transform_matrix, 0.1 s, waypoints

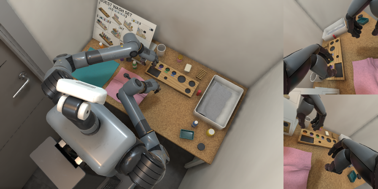R 429 71 174, 0 0 -100, 94 -33 0, 30, tips 17 23 124, 26 70 124, 6 70 124, -15 70 121. L 547 181 171, 0 0 -100, -57 82 0, 30, tips 17 -24 124, 26 -70 124, 6 -70 124, -15 -70 121. Base. Camera 27 -241 1408, 27 24 -93, 68 -73 0
right matrix: 0.327 0.945 0.000 0.429 0.945 -0.327 0.002 0.071 0.002 0.000 -1.000 0.174; gripper: 0.030; thumb: 0.017 0.023 0.124; index: 0.026 0.070 0.124; middle: 0.006 0.070 0.124; ring: -0.015 0.070 0.121
left matrix: -0.822 -0.570 -0.004 0.547 -0.570 0.822 -0.002 0.181 0.004 0.000 -1.000 0.171; gripper: 0.030; thumb: 0.017 -0.024 0.124; index: 0.026 -0.070 0.124; middle: 0.006 -0.070 0.124; ring: -0.015 -0.070 0.121
base: 0.000 0.000 0.000

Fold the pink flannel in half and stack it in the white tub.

right matrix: 0.327 0.945 -0.004 0.432 0.945 -0.327 0.004 0.069 0.002 -0.005 -1.000 0.172; thumb: 0.017 0.023 0.123; index: 0.025 0.070 0.125
left matrix: -0.822 -0.570 0.000 0.550 -0.570 0.822 -0.004 0.180 0.002 -0.003 -1.000 0.169; thumb: 0.016 -0.024 0.124; index: 0.025 -0.070 0.124
base: -0.012 0.000 0.025
